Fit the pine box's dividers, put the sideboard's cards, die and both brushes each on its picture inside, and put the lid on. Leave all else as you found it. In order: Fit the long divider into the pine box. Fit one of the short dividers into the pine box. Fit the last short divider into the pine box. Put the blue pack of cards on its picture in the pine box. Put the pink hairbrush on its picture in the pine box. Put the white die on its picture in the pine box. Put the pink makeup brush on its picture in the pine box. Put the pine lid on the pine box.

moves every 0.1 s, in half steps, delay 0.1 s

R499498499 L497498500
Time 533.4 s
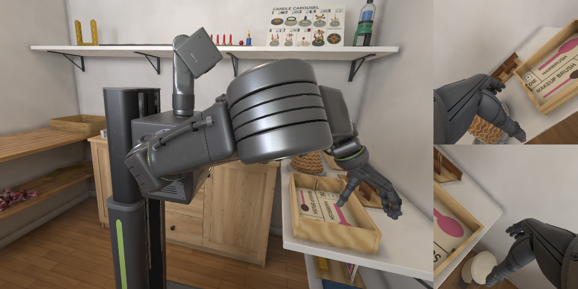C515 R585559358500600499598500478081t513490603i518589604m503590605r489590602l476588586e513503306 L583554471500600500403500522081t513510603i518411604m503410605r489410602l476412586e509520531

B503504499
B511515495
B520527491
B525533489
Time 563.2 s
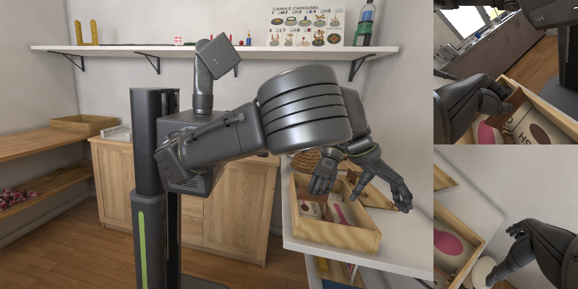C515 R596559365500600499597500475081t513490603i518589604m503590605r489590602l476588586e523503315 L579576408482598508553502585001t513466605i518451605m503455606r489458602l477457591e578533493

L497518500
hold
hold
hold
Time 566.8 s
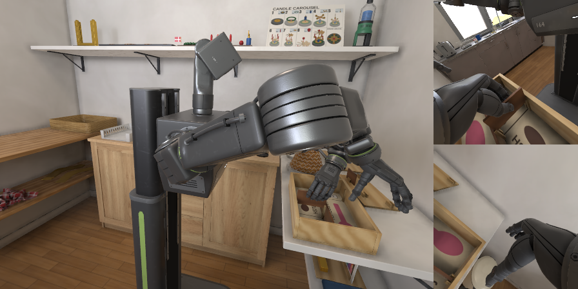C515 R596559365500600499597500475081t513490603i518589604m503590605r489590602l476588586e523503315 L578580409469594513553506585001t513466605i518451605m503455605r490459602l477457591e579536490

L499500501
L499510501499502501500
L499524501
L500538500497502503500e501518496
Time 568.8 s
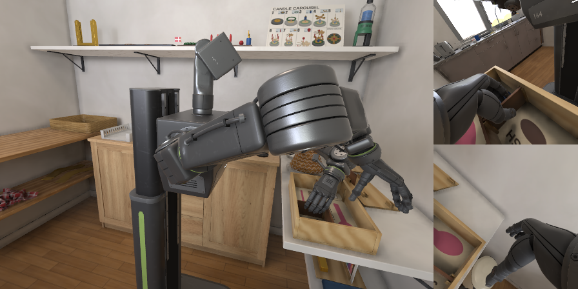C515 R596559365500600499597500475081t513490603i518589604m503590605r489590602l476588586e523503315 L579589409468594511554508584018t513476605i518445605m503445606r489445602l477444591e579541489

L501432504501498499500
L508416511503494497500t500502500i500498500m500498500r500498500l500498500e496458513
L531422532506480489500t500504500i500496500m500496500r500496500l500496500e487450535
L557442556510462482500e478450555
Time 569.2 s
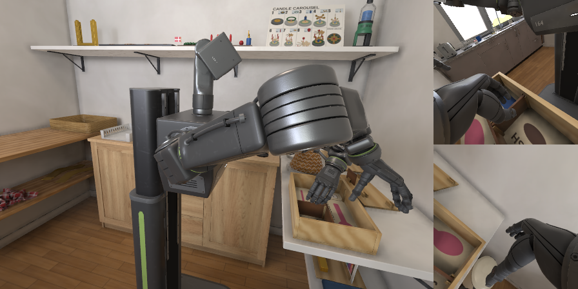C515 R596559365500600499597500475081t513490603i518589604m503590605r489590602l476588586e523503315 L579580409469594511553507585020t513477605i518444605m503444606r489444602l477443591e579537490

L584466580516446473500e468458573
L599482596517438469500e461464580
L606490603520434466500e461466572
L609492603520432466500
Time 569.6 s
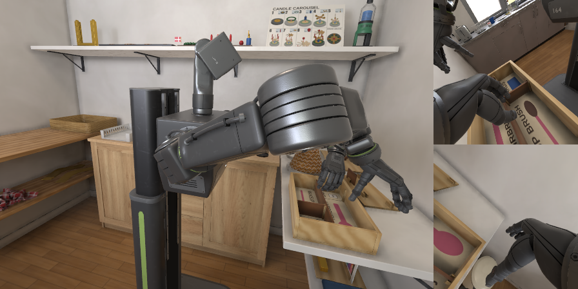C515 R596559365500600499597500475081t513490603i518589604m503590605r489590602l476588586e523503315 L593574421479597511528495596026t513480605i518441605m503441606r489441602l477440591e575530500

L610494605522430465500
L610496605520430464500
L612496603522430462500
L612496603522430462500e476482529
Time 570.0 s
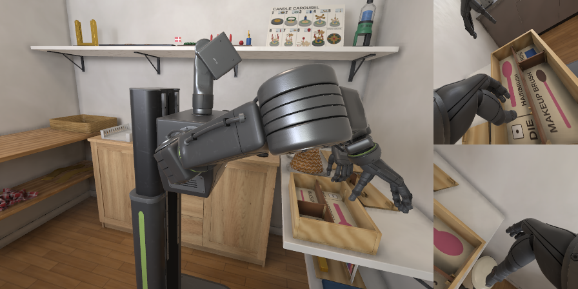C515 R596559365500600499597500475081t513490603i518589604m503590605r489590602l476588586e523503315 L610574437492598516490483598026t513480605i518441605m503441606r489441602l477440591e569526510

L612496603522428462500e483484520
L612496603522428462500e489484511
L612496603522430462500e496486501
L613496602522430462500e504488490
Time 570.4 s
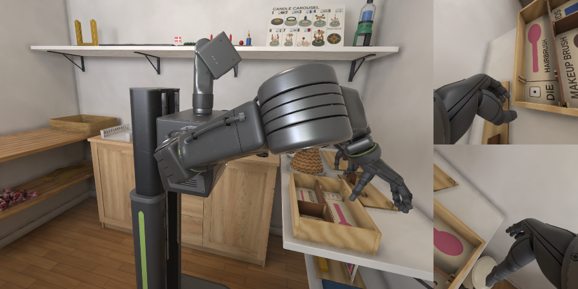C515 R596559365500600499597500475081t513490603i518589604m503590605r489590602l476588586e523503315 L629573453503596526450478584026t513480605i518441605m503441606r489441602l477440591e565524514

L613496602523430464500e512490480
L612498601522430465500e519494471
L603502592520436466500
L592508581517444469500
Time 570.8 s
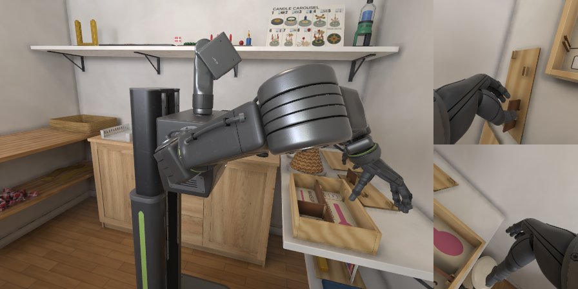C515 R596559365500600499597500475081t513490603i518589604m503590605r489590602l476588586e523503315 L644573467507593537423482561026t513480605i518441605m503441606r489441602l477440591e566522513

L564520557514460478500
L539530534510476485500
L517526514
L504516504
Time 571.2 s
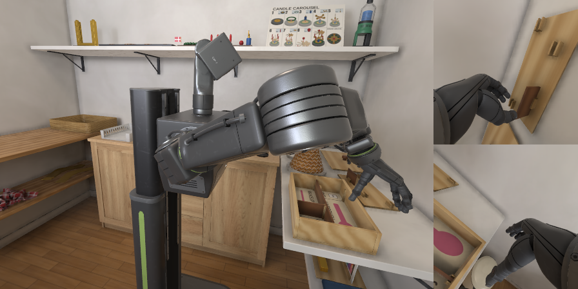C515 R596559365500600499597500475081t513490603i518589604m503590605r489590602l476588586e523503315 L657576478509588546408489538026t513480605i518441605m503441606r489441602l477440591e569523508

hold
hold
hold
hold
hold
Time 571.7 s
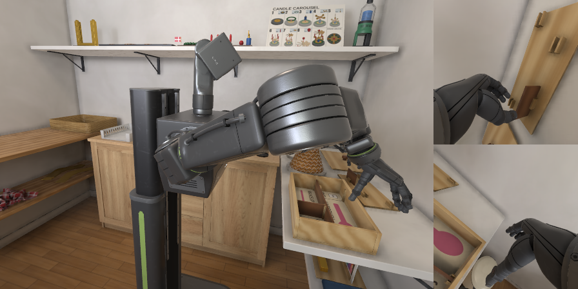C515 R596559365500600499597500475081t513490603i518589604m503590605r489590602l476588586e523503315 L657578479509588547408490537026t513480605i518441605m503441606r489441602l477440591e570524508

hold
hold
L497496497
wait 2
L499510499
L499524499
L499538499
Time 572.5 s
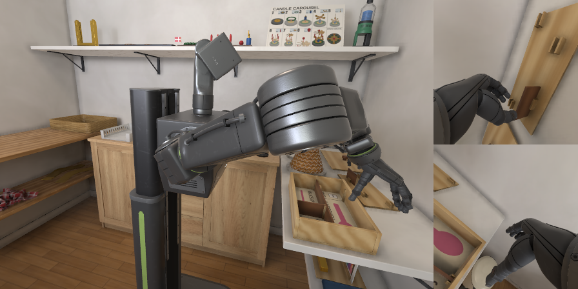C515 R596559365500600499597500475081t513490603i518589604m503590605r489590602l476588586e523503315 L657578479509588547408490537026t513480605i518441605m503441606r489441602l477440591e570524508

L497544497
L496544499
L496538499
L497526500
